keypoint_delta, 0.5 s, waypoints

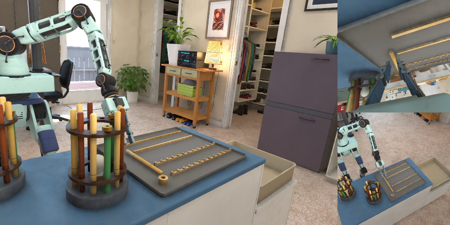R -143 366 930, 44 75 -50, 75 0 66, 22. Base. Camera 1131, 2 25 97, 100 -7 0

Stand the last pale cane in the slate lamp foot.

R500534501504500501497500496 B500500500
